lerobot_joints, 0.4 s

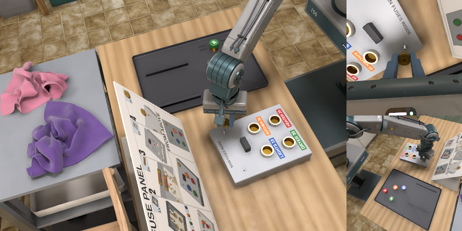R joints -14 54 19 64 -16 65 -30, 664 258 84, 0 0 -100, 88 -47 0, 23. Torso joints 480. Camera 906 787 999, -11 -55 -83, -93 34 -11
{"j1.pos": -13.8, "j2.pos": 54.1, "j3.pos": 18.6, "j4.pos": 63.5, "j5.pos": -16.3, "j6.pos": 64.8, "j7.pos": -30.0, "grip.pos": 21, "t1.pos": 480.3}

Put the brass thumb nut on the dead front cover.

{"j1.pos": -14.5, "j2.pos": 56.0, "j3.pos": 18.6, "j4.pos": 60.8, "j5.pos": -16.7, "j6.pos": 65.6, "j7.pos": -30.9, "grip.pos": 0, "t1.pos": 480.3}
